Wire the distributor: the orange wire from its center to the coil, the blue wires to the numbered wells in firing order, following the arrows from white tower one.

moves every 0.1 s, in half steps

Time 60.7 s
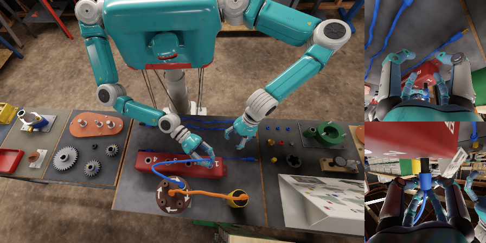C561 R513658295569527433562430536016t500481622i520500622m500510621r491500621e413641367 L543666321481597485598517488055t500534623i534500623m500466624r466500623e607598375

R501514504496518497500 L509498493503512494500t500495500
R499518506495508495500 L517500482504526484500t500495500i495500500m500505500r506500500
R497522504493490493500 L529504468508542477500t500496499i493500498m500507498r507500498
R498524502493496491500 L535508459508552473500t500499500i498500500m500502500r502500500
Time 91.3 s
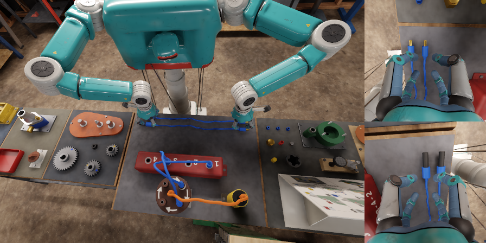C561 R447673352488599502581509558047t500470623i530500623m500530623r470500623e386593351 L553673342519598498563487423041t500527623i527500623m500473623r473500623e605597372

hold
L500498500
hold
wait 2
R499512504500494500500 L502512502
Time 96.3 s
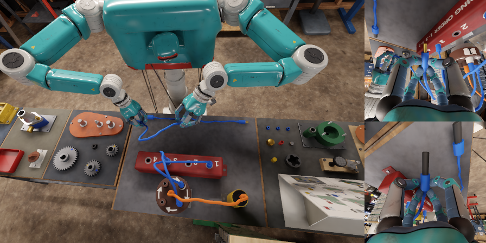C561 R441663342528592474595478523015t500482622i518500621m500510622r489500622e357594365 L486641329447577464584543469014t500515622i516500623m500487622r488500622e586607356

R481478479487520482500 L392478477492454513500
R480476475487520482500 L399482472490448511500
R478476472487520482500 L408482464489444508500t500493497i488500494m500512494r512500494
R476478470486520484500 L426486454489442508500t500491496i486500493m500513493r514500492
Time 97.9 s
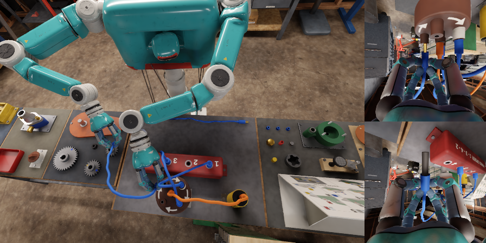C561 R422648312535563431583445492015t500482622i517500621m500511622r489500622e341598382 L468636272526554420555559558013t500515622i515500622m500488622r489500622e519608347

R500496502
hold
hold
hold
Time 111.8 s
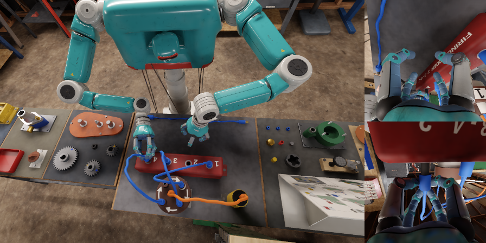C561 R449660302510517402571430495017t500480622i519500622m500510622r489500622e375634368 L499665325479598494591518463056t500534623i535500623m500466623r465500623e578609352

R499518504490500500500m500472479e509516507
R500518502492516499500e532526503
R500520500502510500500e518514503
R498522498514492502500e490492500
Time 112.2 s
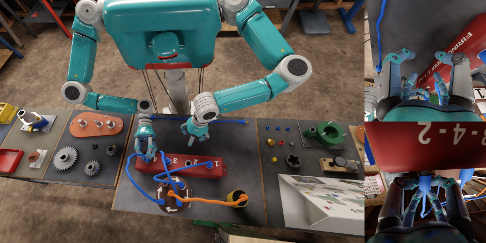C561 R449662303506511401571429496017t500480622i519500621m500510622r489500622e378637368 L499665326479598494591518463056t500534623i535500623m500466623r465500623e578609352

R497522495520482503500e472478498
R497522495518480503500e472478498
R498522500506496501500e493502503
R497522504494512499500e519526507
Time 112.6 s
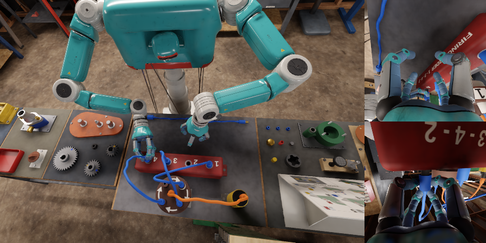C561 R449662302515519403572431498017t500480622i519500621m500510622r489500622e373633368 L498665326479598494591518463056t500534623i535500623m500466623r465500623e578609352

R500516502494512499500
R500512502498504500500
R498510502
hold
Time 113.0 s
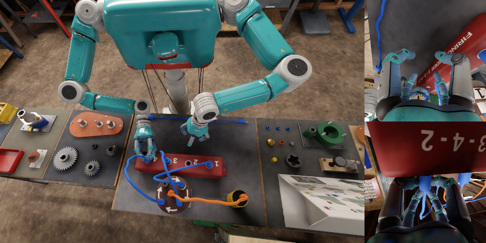C561 R449663302510515402571430497017t500480622i519500621m500510622r489500622e376635368 L498665326479598494591518463056t500534623i535500623m500466623r465500623e578609352

R498510500506500501500
R499516492530492505500
R500522486549484508500
R499520492534496505500
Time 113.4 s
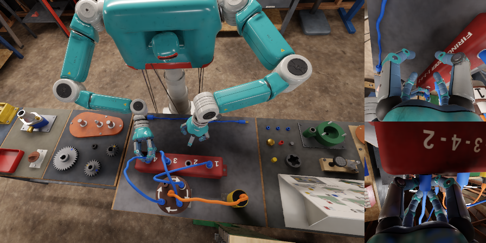C561 R450664301515532407573433489015t500481622i519500621m500509621r491500621e373630366 L498665326479598494591518463056t500534623i535500623m500466623r465500623e578609352

R501520496506514501500e523510495
R500520500490522500500
R500518500488518500500
R498514498498494500500
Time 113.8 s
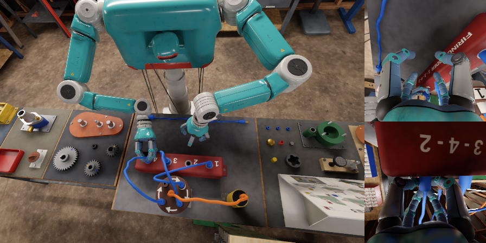C561 R450665301504530405572433483015t500480622i519500621m500508621r491500621e378633366 L499665326479598494591518463056t500534623i535500623m500466623r465500623e578609352

R498512498506474499500
R499512496508486499500
R501512496508506501500
R500512498506510503500
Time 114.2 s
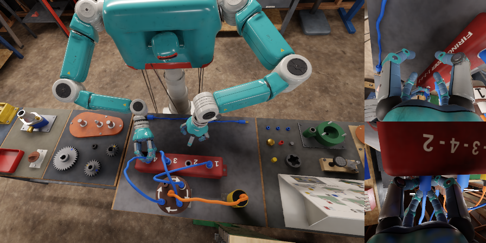C561 R450665301511533406573433485015t500480622i519500621m500508621r491500621e375631366 L498665326479598494591518463056t500534623i535500623m500466623r465500623e578609352

hold
hold
hold
R500504500
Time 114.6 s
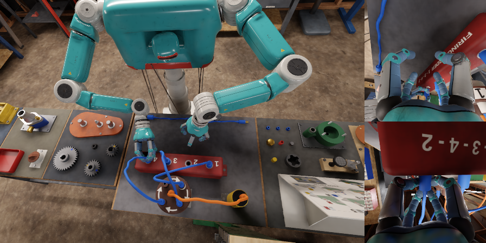C561 R450665301509534406573434483015t500480622i519500621m500508621r491500621e376631365 L498665326479598494591518463056t500534623i535500623m500466623r465500623e578609352

R500496502
R500494502
Re500496498
hold
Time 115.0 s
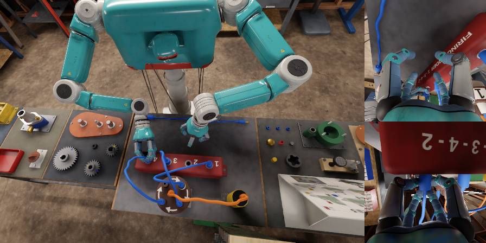C561 R450665301509535407573434483014t500480622i520500621m500508621r492500621e376630365 L498665325479598495591518463056t500534623i535500623m500466623r465500623e578609352

hold
R500496500m500475481r524500482 L507498505500502498500t500496500i495500500m500504500r505500500
R500498500t500516493i478500489m500483488r516500489 L521498511501506496500t500495500m500505500
R500496500498500500500t500505498i492500497m500500498r500500498 L553498526504514490500i494500500r505500500
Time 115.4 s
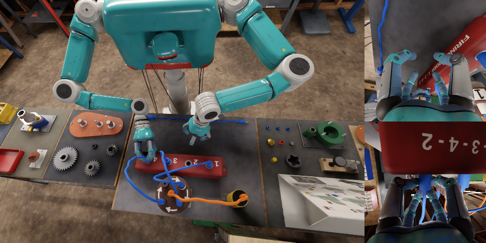C561 R450665301509535407573434483015t500480622i520500622m500508621r491500621e376630365 L502665327481598496590516460048t500531623i531500623m500469623r469500623e579609352

R500494502t500498501i502500501m500513502r487500502 L583500539509522483500t500496500i495500500m500505500r505500500
R498494514500500500500t500498501i503500501m500515502r485500502 L602504546509528479500t500497499i494500498m500505498r506500498
R497492530502500500500t500498501i502500501m500515502r485500502 L608506549509530479500t500498500i498500500m500502500r502500500
R494488564512500502500m500507501r493500501e483496505 L609508551509530479500t500497499i494500498m500505499r505500498
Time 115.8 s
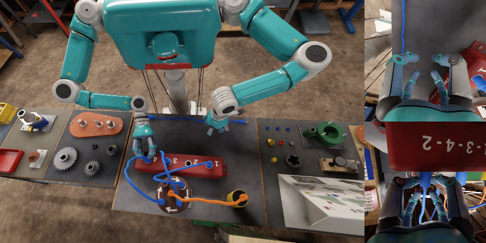C561 R449664306509536407573434482032t500477623i523500623m500523623r477500623e375631366 L524667337496600505582506443041t500527623i526500623m500473622r473500623e592604359

R490482590523496506500r499500501e475484502 L609510551510530477500t500500501i501500501m500500501r499500501
R491482588534484515500m500499500e468466497 L607516551510530477500t500497500i495500499m500505499r505500499
R494486578541470523500t500496500i504500500m500504500r497500500e467448491 L602520546509528479500t500501501i503500501m500498501r498500501
R496490566540462526500t500493500i507500500m500507500r493500500e470436487 L587520540507524483500
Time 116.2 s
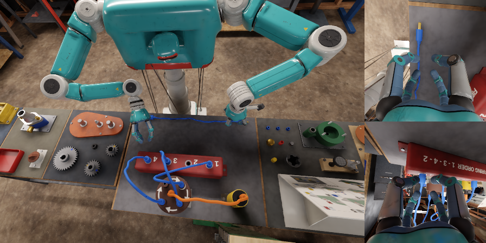C561 R448662324516560422584450479037t500475624i525500623m500525623r476500623e368624365 L547671347513599511568499426038t500526623i525500623m500475623r475500623e603600369

R497492560538458528500 L568518531506518487500
R498494554538458530500 L542510519504512490500
R498494550538456530500 L519504509
R499494548538456530500 L506500503500502498500
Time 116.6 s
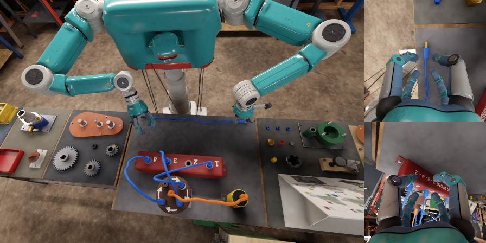C561 R448661336521583448596474498047t500470624i530500623m500530623r470500623e365609362 L555673351519597512562497421041t500527623i527500623m500473623r473500623e607598374

R499496546538456530500
R501498547538456528500 L500498502
R501500547538456528500
R503502549538456530500
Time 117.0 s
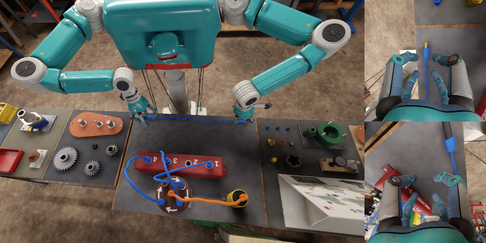C561 R448662347513597480596492525047t500470624i530500623m500530623r470500623e368598358 L555673351520597512562497421041t500527623i527500623m500473623r473500623e607598374

R503506549536456530500
R501514549536456528500
R501524549535458526500
R502536541525468520500
